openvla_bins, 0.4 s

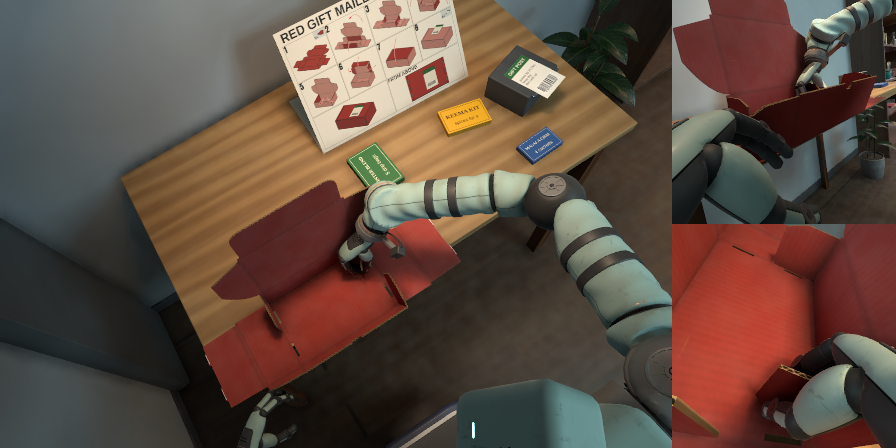R 55 98 1077, 29 58 76, -95 23 19, 0, tips 14 34 103, 17 43 102, 3 44 102. L -89 368 971, 73 -9 68, 14 99 -3, 45, tips 12 -11 104, 18 -68 105, 4 -68 105. Base. Camera 1811, -12 -42 -90

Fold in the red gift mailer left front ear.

128 128 128 128 128 128 0 128 128 128 128 128 128 128 128 128 114 96 130 105 108 104 141 128 128 128 128 128 128 128 128 129 128 128 128
